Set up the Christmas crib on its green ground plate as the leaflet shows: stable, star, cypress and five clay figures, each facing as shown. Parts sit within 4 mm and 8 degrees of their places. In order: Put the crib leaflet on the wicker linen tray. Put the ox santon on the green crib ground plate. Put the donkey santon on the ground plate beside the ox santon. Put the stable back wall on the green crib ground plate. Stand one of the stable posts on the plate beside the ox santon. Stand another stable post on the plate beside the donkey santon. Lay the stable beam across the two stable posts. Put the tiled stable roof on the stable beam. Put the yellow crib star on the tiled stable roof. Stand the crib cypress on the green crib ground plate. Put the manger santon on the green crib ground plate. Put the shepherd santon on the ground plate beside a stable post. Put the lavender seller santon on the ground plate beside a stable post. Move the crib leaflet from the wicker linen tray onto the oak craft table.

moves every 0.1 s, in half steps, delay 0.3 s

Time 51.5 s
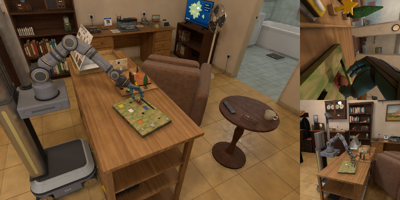C536 R482679499532580449587496549033t512517604i517562605m503562605e382595515

R440484572496450498500
R442488570496448496500
R442492570498448496500
R444494568498448496500
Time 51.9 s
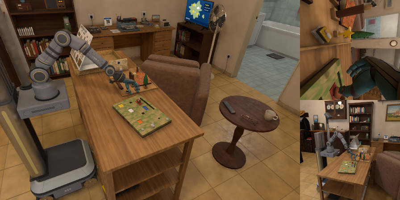C536 R474673510543578455574497567036t512515605i517563606m503564605e376586509

R446496565498448496500
R446498563498448496500
R446498563498448496500
R448498561498448496500
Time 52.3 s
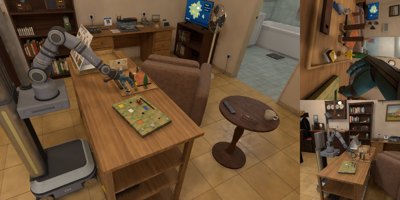C536 R466672521556576467553498585036t512515605i517563606m503564605e372581501

R448498561498448496500
R448498561500448496500
R448498561500448496500
R448498561500448496500
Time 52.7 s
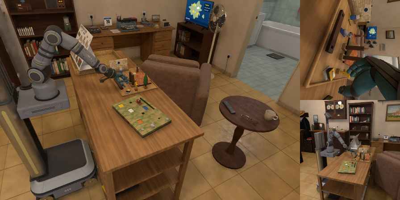C536 R458671531565574483527498596036t512515605i517563606m503564605e370580496

R448498563500448496500
R448500565500448496500
R448500567500448496500
R448504571500450496500
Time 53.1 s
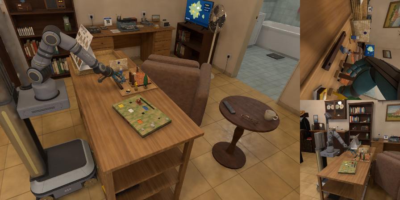C536 R450671542569572501500499600036t512515605i517563606m503564605e369579493

R454506573502452496500
R466516570502456496500
R482522563502462498500
R497526550502470498500
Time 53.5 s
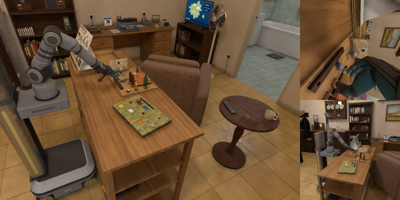C536 R441671553568570520472500596036t512515605i517563606m503564605e370580494

R508526536500478498500
R509520521500486498500
hold
hold
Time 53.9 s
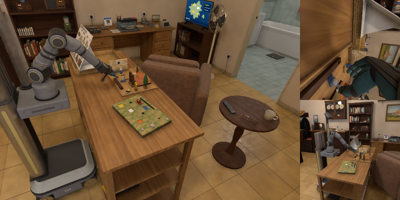C536 R437674564563569535452500588036t512515605i517563606m503564605e376584496

hold
hold
R510508503
R519516509502498500500
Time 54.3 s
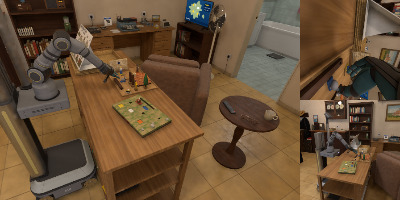C536 R438676567562569539446500584036t512515605i517563606m503564605e379587497

R529526514
R531532518
R531532518
R529530516
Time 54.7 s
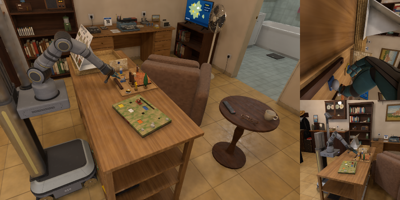C536 R440678568561568540446500584036t512515605i517563606m503564605e380588497

R525526514
R521520511
R515516509
R510510505
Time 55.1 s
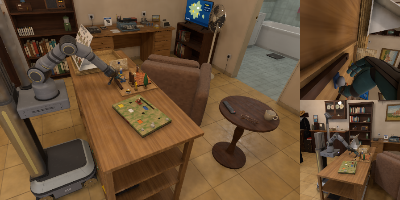C536 R445683571561568540445500584036t512515605i517563606m503564605e385593499

hold
hold
hold
R500500500t501505500i500497500m500497500
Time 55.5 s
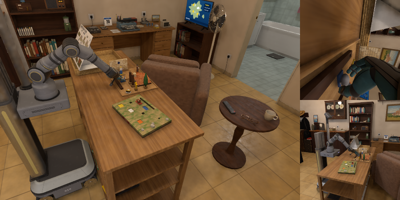C536 R447685572561568540445500584036t512515605i517563606m503564605e388597500

Rt501507500i500494500m500495500
Rt500507500m500495500
Rt500507500i500494500m500495500
Rt500506500i500494500m500495500
Rt500506500i500494500m500495500
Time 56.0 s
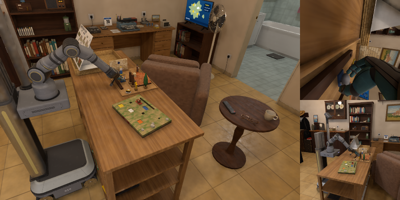C536 R447685572561568540446500584030t513519605i517561606m503561605e388597500

Rt500501500i500499500m500495500
Rt500501499m500495500
Rm500495500
Rt500507499i500495499m500499500
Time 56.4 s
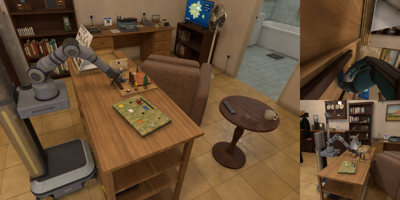C536 R447685572561568540446500584018t513524605i517555606m503555605e388597500

Rt501509498i500494499
Rm501500499
hold
Rm500498499
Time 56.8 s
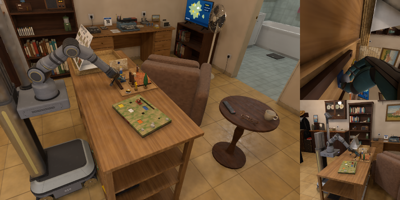C536 R447685572561568540446500584017t513524605i517555606m503552606e388597500

hold
hold
R500488500500502500500
R500472498
R502452496502508500500
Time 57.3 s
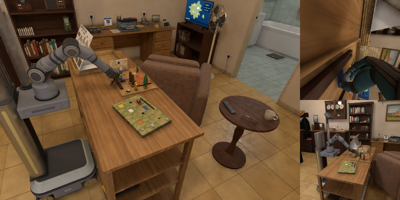C536 R447685572561568540446500584016t513525605i518555606m503553606e388597500

R503434492502512500500
R509412483502520500500e455448485
R514392473504526500500
R521378459504532498500
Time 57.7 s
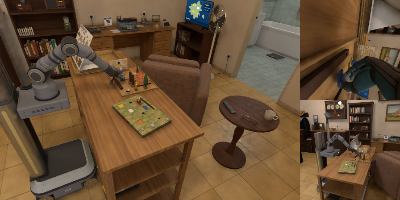C536 R447681572562568539448499585016t513525605i518555606m503553605e387595500

R529374446506536498500
R536378434506540498500
R543386419506542498500
R550398407506544496500
